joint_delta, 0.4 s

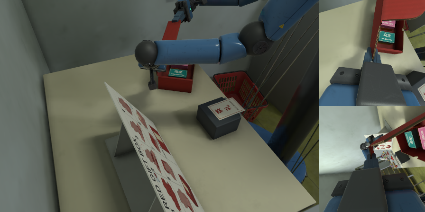R joints 12 8 71 85 -88 8, 518 -83 1021, 23 97 -9, -32 -1 -95, 2. L joints 10 20 66 41 -94 -100, 550 153 940, 1 -67 -74, -100 0 -1, 6. Torso joints 824. Base. Camera 378 922 1537, 14 -68 -72, -98 -21 0

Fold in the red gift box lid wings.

R496504538462492697517 L500500500500498500498 B500500500
